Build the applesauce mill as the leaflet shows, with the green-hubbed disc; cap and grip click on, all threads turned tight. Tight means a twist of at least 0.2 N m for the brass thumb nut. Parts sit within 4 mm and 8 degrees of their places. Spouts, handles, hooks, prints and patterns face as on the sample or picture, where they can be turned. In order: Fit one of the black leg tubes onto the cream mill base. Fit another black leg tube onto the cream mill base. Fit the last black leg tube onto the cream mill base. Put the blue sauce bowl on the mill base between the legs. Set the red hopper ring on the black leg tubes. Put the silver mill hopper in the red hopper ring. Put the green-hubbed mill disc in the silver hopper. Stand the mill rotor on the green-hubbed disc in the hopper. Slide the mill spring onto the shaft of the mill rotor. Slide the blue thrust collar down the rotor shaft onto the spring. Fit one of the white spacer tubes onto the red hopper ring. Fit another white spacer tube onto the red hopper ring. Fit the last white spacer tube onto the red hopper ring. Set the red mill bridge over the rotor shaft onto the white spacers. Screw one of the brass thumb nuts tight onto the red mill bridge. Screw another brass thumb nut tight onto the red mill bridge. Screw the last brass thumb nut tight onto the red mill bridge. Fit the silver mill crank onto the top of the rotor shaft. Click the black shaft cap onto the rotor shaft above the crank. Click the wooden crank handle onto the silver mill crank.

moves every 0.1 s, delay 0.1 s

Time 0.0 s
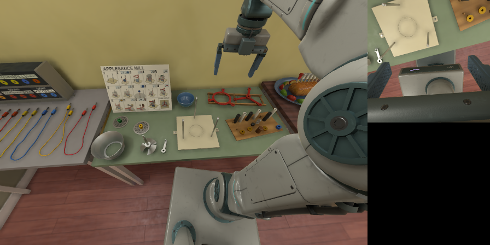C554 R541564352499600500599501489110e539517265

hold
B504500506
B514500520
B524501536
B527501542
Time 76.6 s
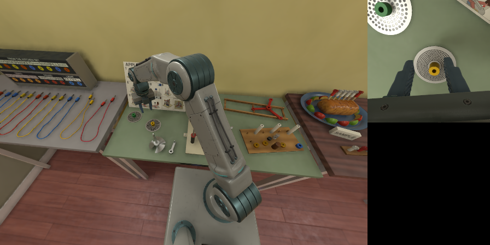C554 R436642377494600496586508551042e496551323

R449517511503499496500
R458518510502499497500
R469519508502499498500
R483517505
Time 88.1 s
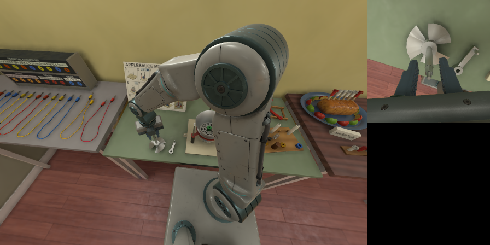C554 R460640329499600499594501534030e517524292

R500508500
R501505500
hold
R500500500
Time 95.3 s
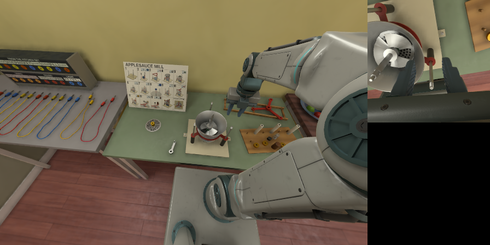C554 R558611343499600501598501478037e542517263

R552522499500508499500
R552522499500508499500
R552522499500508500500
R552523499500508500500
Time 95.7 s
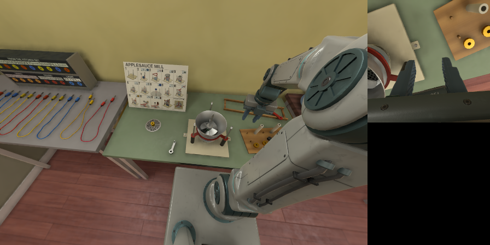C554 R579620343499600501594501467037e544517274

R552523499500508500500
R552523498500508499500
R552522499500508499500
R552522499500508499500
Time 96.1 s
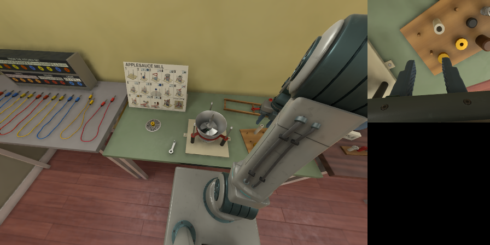C554 R603631342499600500589501455037e553522293

R552522499500508500500e526519536
R551523498500507500500
R545523499500507500500
R536523499501505499500
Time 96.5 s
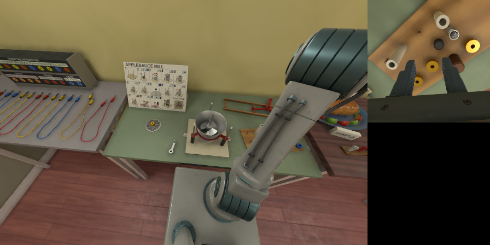C554 R621639342499600500585501447037e561528304

R523521500501503499500
R510516500
R503510500500501500500
hold
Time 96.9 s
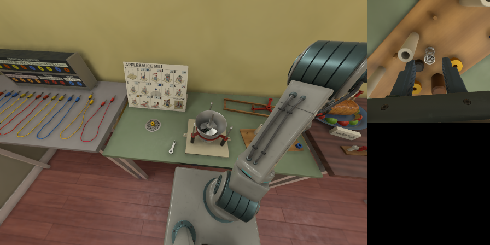C554 R632647342500600501582501442037e570534310

hold
hold
R499500500
hold
R499500500
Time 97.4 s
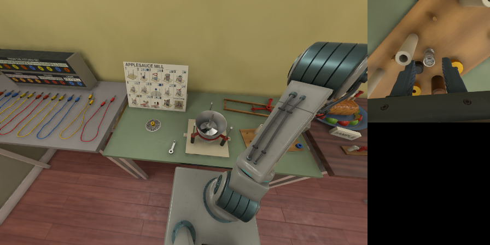C554 R632648342500600501581501442037e570535311

hold
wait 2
R500504500
R501509499
R501515499
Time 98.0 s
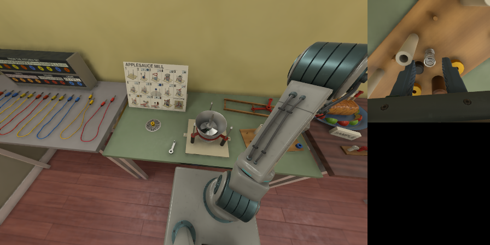C554 R632649342500600501581501442037e570535311

R501518499
R500515500
R500509500500500499500
hold
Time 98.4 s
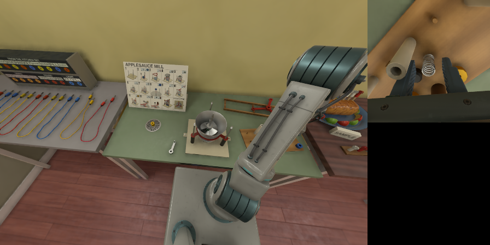C554 R632655341500600501581501442037e573538313

hold
hold
R500500500500500500472
hold
R500501500
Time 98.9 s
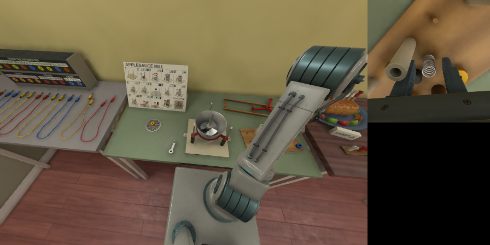C554 R632656341500600501581500442018e573538314

hold
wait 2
R500495500
R500488500
R498476500
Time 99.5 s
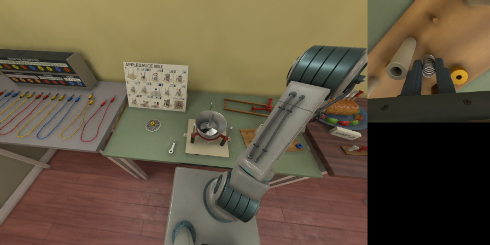C554 R632654341500600501581500442018e572537313

R494466500
R484458500
R473455501
R461459501
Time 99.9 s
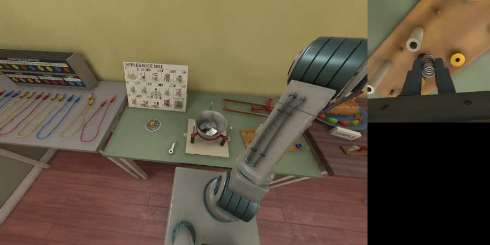C554 R628641342500600501581500442018e566532308

R453465501
R448471501
R447473501
R447475501
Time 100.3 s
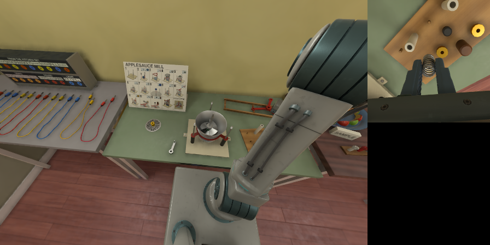C554 R609626342501600501581500442018e553523294

R447475501
R447475501
R446474502
R446474502
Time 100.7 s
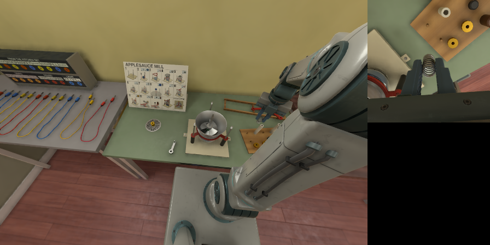C554 R587616342500600501582500442018e546518277

R447474501
R447475501
R447475501
R446475502
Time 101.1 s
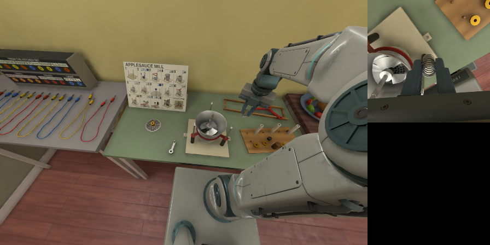C554 R565606343500600501582500442018e543517263

R447474502
R449475501
R452478501
R460486501
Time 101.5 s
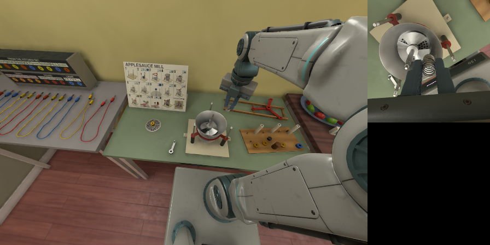C554 R543595343500600500582500442018e543517257

R470494501
R482503501
R492508500
R498508500
